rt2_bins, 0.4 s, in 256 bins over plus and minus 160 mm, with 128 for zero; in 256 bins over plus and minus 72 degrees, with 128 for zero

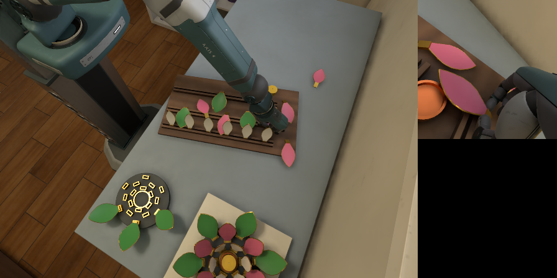R 713 104 25, -15 0 -99, 98 10 -15, 2, tips 18 34 105, 18 58 108, 6 44 69. Base. Camera 701 -266 710, -21 32 -92, 89 46 -4

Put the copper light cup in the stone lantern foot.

0 128 128 143 128 128 128 254 128 126 129 128 130 130 128 128 126 128 128 128
